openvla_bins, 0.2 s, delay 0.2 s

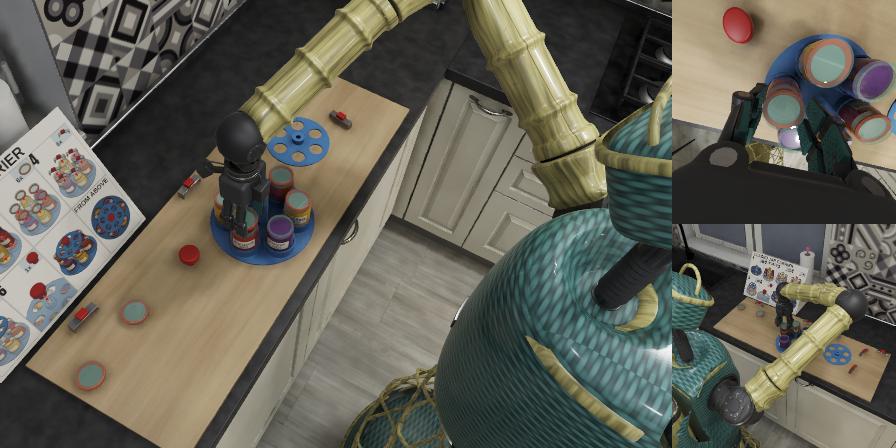R -183 -18 1183, -11 54 83, 46 -72 53, 51. Base. Camera 2036, 11 -54 -83

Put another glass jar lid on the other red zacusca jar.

127 132 134 128 128 128 95 128 128 128
